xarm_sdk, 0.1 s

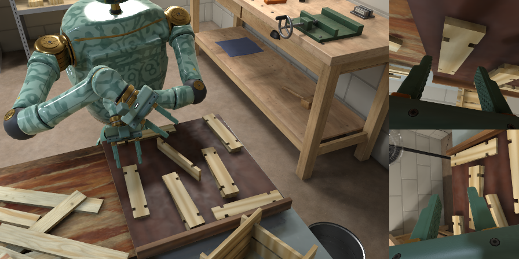R 599 -94 253, 58 57 -58, 2 -72 -69, 36. L 473 -178 64, 68 -18 -71, 25 97 0, 57. Base. Camera 1300 -457 856, -67 42 -61, 54 84 0
right.set_servo_cartesian([598.8, -94.4, 253.4, -129.7, -25.9, -25.7])
right.set_gripper_position(274)
left.set_servo_cartesian([473.1, -178.4, 63.6, -179.9, 44.8, 165.4])
left.set_gripper_position(443)
base.move(0.0, 0.0, 0.0)

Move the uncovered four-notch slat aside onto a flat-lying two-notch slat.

right.set_servo_cartesian([599.0, -94.5, 253.1, -129.7, -25.8, -25.7])
left.set_servo_cartesian([485.6, -182.4, 43.5, -179.8, 44.9, 165.3])
base.move(0.1, 0.1, 0.0)
